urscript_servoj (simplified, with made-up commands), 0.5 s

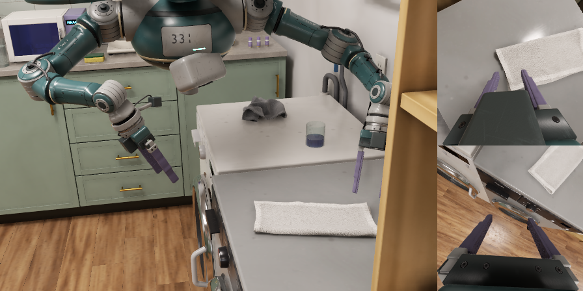R joints 51 48 -68 109 -98 70 -62, 294 -84 119, -6 46 -89, 91 39 14, 80. L joints 37 64 -50 65 96 -53 -39, 400 383 74, 38 -27 -89, -44 -90 8, 49. Torso joints 668. Camera 1396 -93 661, -91 12 -40, 14 99 -4
right: servoj([0.8921, 0.8298, -1.1916, 1.9011, -1.7046, 1.2196, -1.0771])
right: rq_move(1)
left: servoj([0.6403, 1.1107, -0.8659, 1.1419, 1.6721, -0.9252, -0.6769])
left: rq_move(99)
set_torso([0.668])

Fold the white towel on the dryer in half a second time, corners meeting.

right: servoj([0.9040, 1.1472, -1.1138, 1.8820, -1.5328, 1.3139, -1.6527])
left: servoj([0.6817, 1.0110, -0.8938, 1.0387, 1.6088, -0.9199, -0.5570])
